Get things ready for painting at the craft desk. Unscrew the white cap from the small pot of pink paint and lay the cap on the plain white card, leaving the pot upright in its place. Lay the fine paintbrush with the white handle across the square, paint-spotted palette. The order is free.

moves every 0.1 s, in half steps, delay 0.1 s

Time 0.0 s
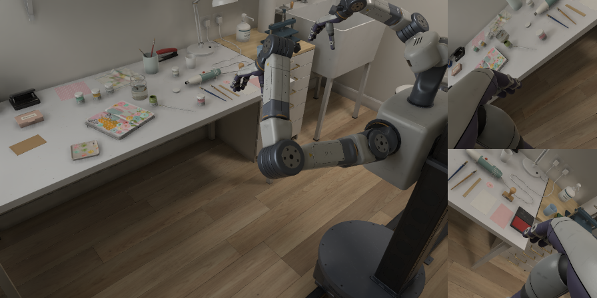C538 R602643617500600500437500578096t515488623i521606624m504606625r487607622l472604602e692627618 L525649520500600500563500422096t515512623i521394624m504394625r487393622l472396602e539652436

hold
B500502503
B500507511
B500514522
B500522533
B501529544
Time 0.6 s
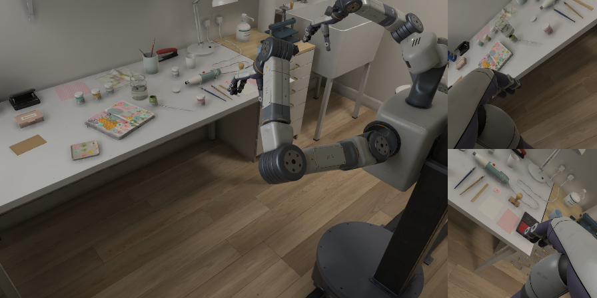C538 R591643610500600500432500574096t515488623i521606624m504606625r487607622l472604602e681627616 L520649508500600500568500426096t515512623i521394624m504394625r487393622l472396602e538652425

B502535553
B503540561
B506545567
B509549573
B512551576
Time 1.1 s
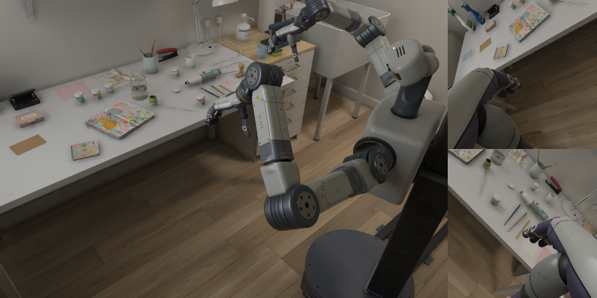C538 R548643575500600500417500556096t515488623i521606624m504606625r487607622l472604602e633627602 L502649459500600500583500444096t515512623i521394624m504394625r487393622l472396602e540652382

B515551577
B518550577
B521548576
B523545574
B523540569
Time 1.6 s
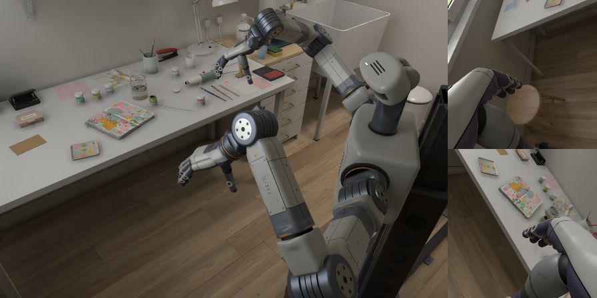C538 R501643524500600500404500529096t515488623i521606624m504606625r487607622l472604602e576627575 L491650400500600500596500471096t515512623i521394624m504394625r487393622l472396602e550652338

B523535563
B522529556
B519524547
B515518537
B512512527
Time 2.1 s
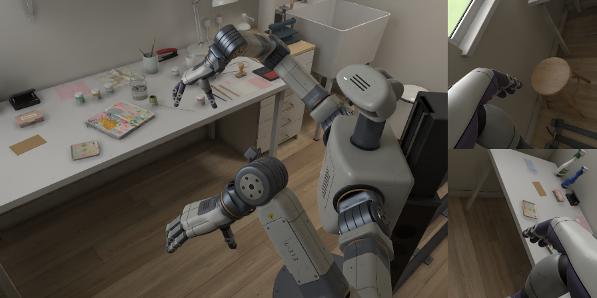C538 R476643486500600500400500510096t515488623i521606624m504606625r487607622l472604602e539627551 L491650363500600500600500490096t515512623i521394624m504394625r487393622l472396602e561652313

B507507516
hold
hold
hold
hold
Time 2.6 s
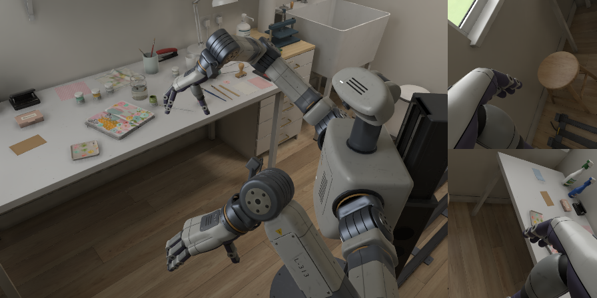C538 R474642481500600500400500507096t515488623i521606624m504606625r487607622l472604602e534627547 L492649359500600500600500493096t515512623i521394624m504394625r487393622l472396602e562652311

hold
hold
hold
hold
hold
Ri501500500r500487501l500497502
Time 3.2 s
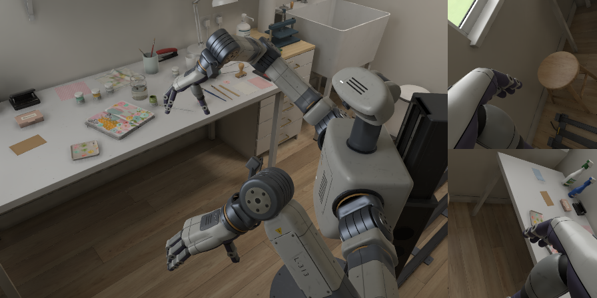C538 R473643481500600500400500507096t515488623i521606624m504606625r487607622l472604602e534627547 L492649359500600500600500493096t515512623i521394624m504394625r487393622l472396602e562652311

Ri502500500m501500500r500460494l502476507
Ri502500500m502500500r502440468l506444494
Rm502500500r503451451l507440464
Rr502478455l504465454
Rr501496477l501493469
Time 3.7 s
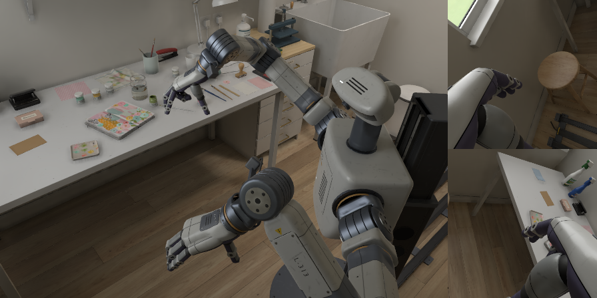C538 R473643481500600500400500507096t515488623i523606624m506606625r490540575l479537573e534627547 L492649359500600500600500493096t515512623i521394624m504394625r487393622l472396602e562652311

Rl500503489
Rt500502501i500497501m500498500r500500497l501501495
R502500533500508500500t500512501i500485501m500488500
R505502578500520500500t500511501m500488500
R506502610500526500500t500513500i501489500m500488500
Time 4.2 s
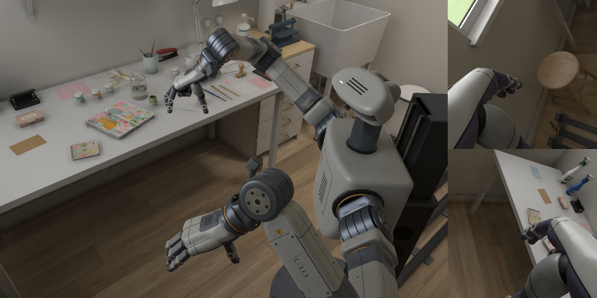C538 R474643488500600500401500514082t515498624i523592626m506596625r490540566l479539560e537628551 L492650358500600500600500493096t515512623i521394624m504394625r487393622l472396602e562652311

R506504617500528500500t500512500i501490500m500488500
R506506613500528500500t500512500i500496500m500488500
R506508610500530500500t500507500i500496500m500495500
R506508610500530500500t500501500i500499500
R505510612501528498500t501515499i499491500m500493499r500501499l500500498
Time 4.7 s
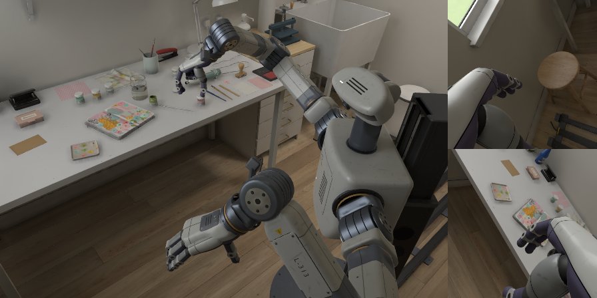C538 R475644519500600499408500539058t515511624i524584626m506584625r490540566l479539560e547634565 L492649358500600500600500493096t515512623i521394624m504394625r487393622l472396602e562652311

R505514612501528498500t500501500i500500499m500499500r500501500l500500499e540518537
R506516610502528501500i500499500m500499500
R506518610502528501500r500500501l500500501
R506522610500528500500
R506524610501528498500
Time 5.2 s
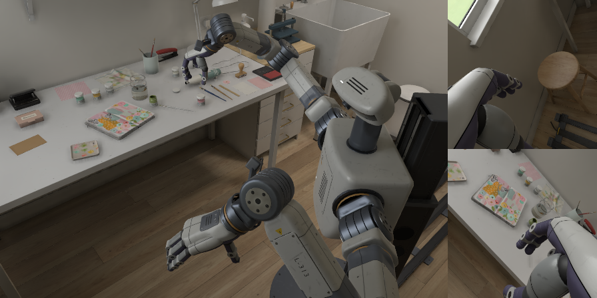C538 R476649548500600499421500561054t515512624i524581626m506581625r490540566l478539560e557640574 L492649359500600500600500493096t515512623i521394624m504394625r487393622l472396602e562652311

R506526610501528498500
R505530607502528501500
R505534604502528501500
R506538605500530500500
R505540604500528500500
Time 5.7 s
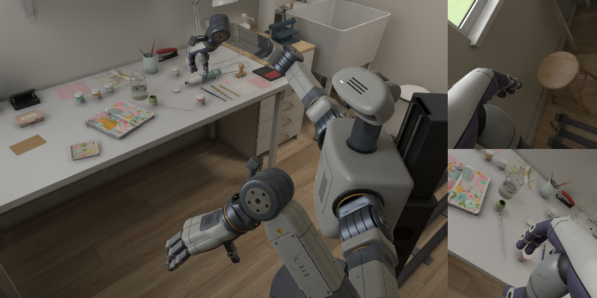C538 R477656574500600500437500578054t515512624i524581626m506581625r490540566l478539560e562646579 L492649359500600500600500493096t515512623i521394624m504394625r487393622l472396602e562652311

R504544602502528501500e519516511
R505548600502528501500
R506552595502528501500
R504560594500528500500
R504564592500528500500
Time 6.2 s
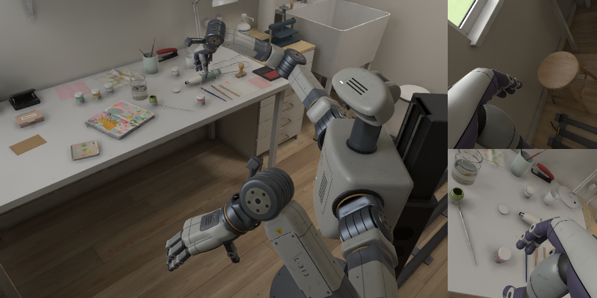C538 R478671603500600499462501593054t515512624i524581626m506581625r490540566l478539560e566652582 L492649359500600500600500493096t515512623i521394624m504394625r487393622l472396602e562652311

R504568587502528501500
R503550560503520499500
R502522526
R501502503502502501500
hold
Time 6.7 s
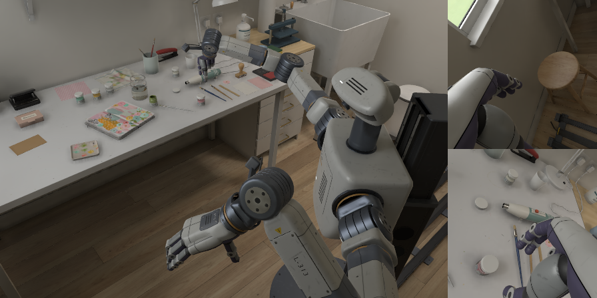C538 R479681616500600500476500597054t515512624i524581626m506581625r490540566l478539560e565655582 L492649359500600500600500493096t515512623i521394624m504394625r487393622l472396602e562652311

R501498498500500500500
hold
R498500499 Lm500503500
Li498500500m500520498r500513502l500503502
Li496500500m500547483r500546492l502524507
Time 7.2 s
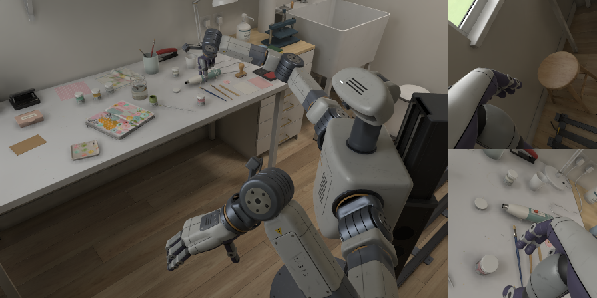C538 R479681616500600500476500597054t515512624i524581626m506581625r490540566l478539560e565655582 L492649358500600500600500493096t515512623i521394624m504401625r488397622l472396603e562652311

Li495500500m502555459r502560468l506556494
Lm502537455r503547450l507560465
Li498500500m502513469r502519456l504535454
Lr501503477l501507468
Ll500499487
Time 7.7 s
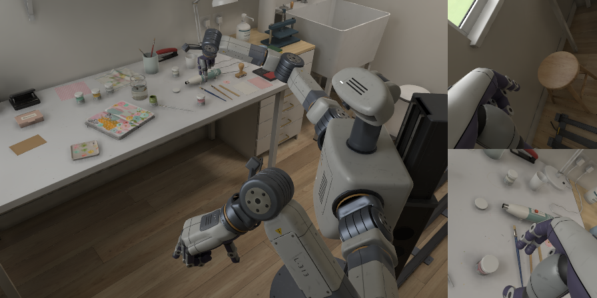C538 R479681616500600500476500597054t515512624i524581626m506581625r490540566l478539560e565655582 L492649359500600500600500493072t515512623i515395624m506456575r490460569l478462565e562652311

Lr500500498
Lr500500499l501500498
L497502501496504499500
L492504504490508501500l500499499
L487506506486512500500
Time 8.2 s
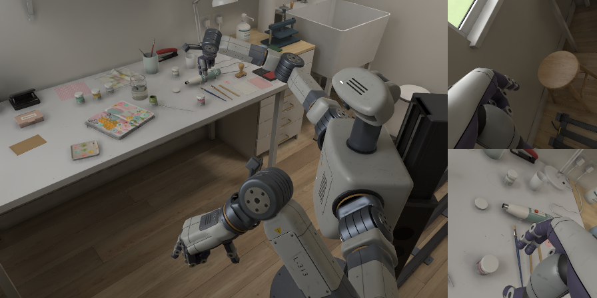C538 R479681616500600500476500597054t515512624i524581626m506581625r490540566l478539560e565655582 L491650359500600497600500490072t515512623i515394624m506456575r490460566l479461560e562652311

L483506508480516501500
L477508509476520500500
L472510513468526500500
L467514517462530499500
L463516519458534498500
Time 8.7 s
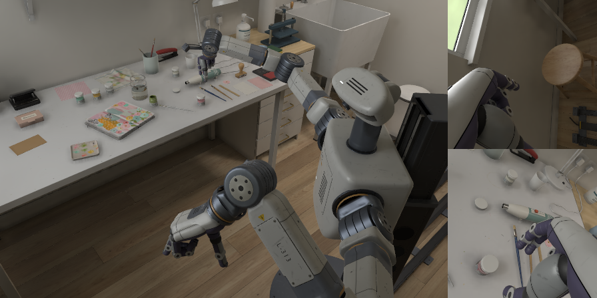C538 R479681616500600500476500597054t515512624i524581626m506581625r490540566l478539560e565655582 L484652360497596472595494470072t515512623i515394624m506456575r490460566l478461560e555647314

L459516521456540497500
L456516523452544497500
L452516528446548495500
L448518535441552494500
L446520541437556494500
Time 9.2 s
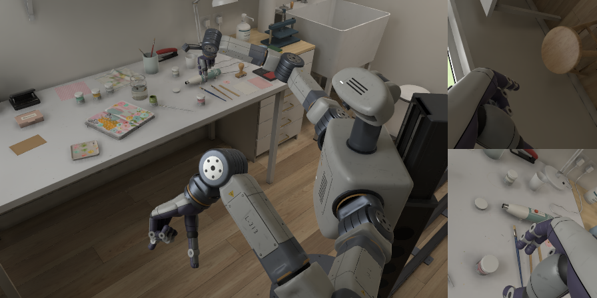C538 R479681616500600500476500597054t515512624i524581626m506581625r490540566l478539560e565655582 L471656366481574435576469443072t515512623i515394624m506456575r490460566l478461560e543642323

L444522547435558493500
L442522555432562490500e441490552
L440522564430564489500e439496555
L442526572430566486500e441498559
L445528581425568486500e443500563
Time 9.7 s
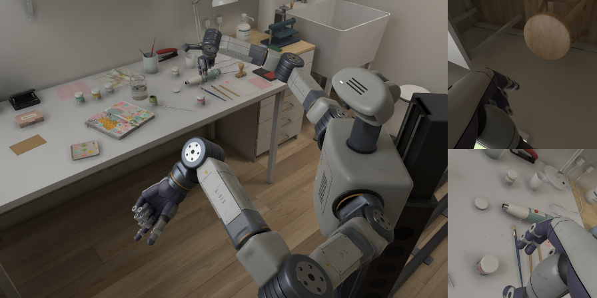C538 R479681616500600500476500597054t515512624i524581626m506581625r490540566l478539560e565655582 L454660381444531423535425444072t515512623i515394624m506456575r490460566l478461560e527639337

L450530592425568486500e443506567
L454534601425568486500e446510570
L461538609424568488500e449514572
L468540616421568488500e454518573
L472542624422570491500e457522575
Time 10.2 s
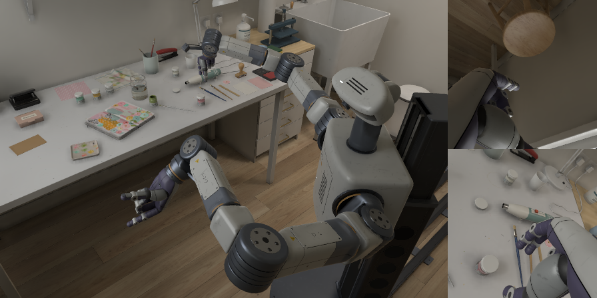C538 R479681616500600500476500597054t515512624i524581626m506581625r490540566l478539560e565655582 L441668410407497462503400498072t515512623i515394624m506456575r490460566l478461560e513642356

L475544630426570496500e461526575
L480544638426570503500e466530571
L487544641428568510500e470534569
L501546643429568513500e474538567
L513544639431564516500e480534566
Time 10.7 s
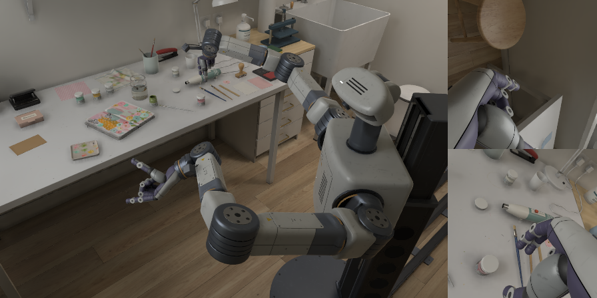C538 R479681616500600500476500597054t515512624i524581626m506581625r490540566l478539560e565655582 L436680449405491529525421556072t515512623i515394624m506456575r490460566l478461560e504650375

L525546632434560519500e484534559
L535546627439556519500e488532557
L543546618443552520500e492532552
L548542607448548520500e494530552
L549538593454542522500e497526541
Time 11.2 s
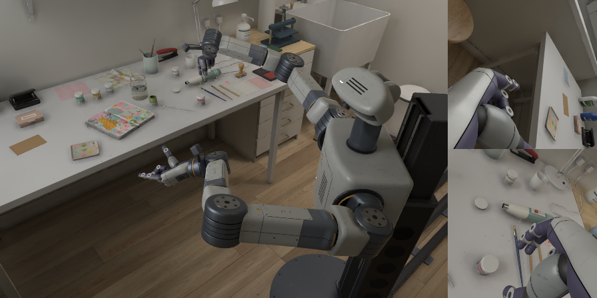C538 R479681616500600500476500597054t515512624i524581626m506581625r490540566l478539560e565655582 L445691481429504570563460567072t515512623i515394624m506456575r490460566l478461560e501657388

L547534580462536520500e498526535
L547532570466532518500e499524533
L540528558472526517500e500518532
L535520545478520514500e500516524
L527516532483516510500e501510513
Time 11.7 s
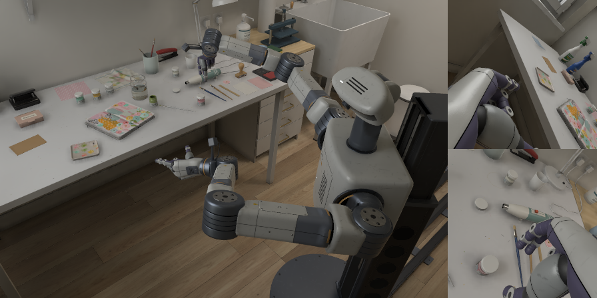C538 R479681616500600500476500597054t515512624i524581626m506581625r490540566l478539560e565654582 L459701502451520585586495551072t515512623i515394624m506456575r490460566l478461560e501664399

L517510521490510508500e501508510
L508506510495506504500
hold
hold
hold
